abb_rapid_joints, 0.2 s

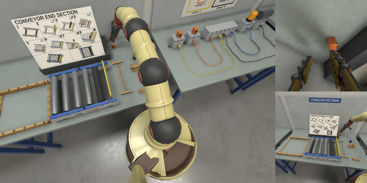R joints 22 55 21 41 21 46 -53, 877 -270 91, 37 12 -92, -32 95 0, 42. Torso joints 284. Base. Camera 31 147 905, 34 -28 -90, -62 -78 0
MoveAbsJ [22.3,55.1,21.0,41.2,20.6,46.5,-53.1], vmax, fine, tool0;
g_MoveTo 42.3;
Set_torso [284.4];
Set_base [0.0,0.0,0.0];

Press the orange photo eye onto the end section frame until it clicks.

MoveAbsJ [21.1,52.3,22.8,44.7,17.9,45.9,-51.0], vmax, fine, tool0;
g_MoveTo 39.3;
Set_base [0.0,-0.2,0.0];
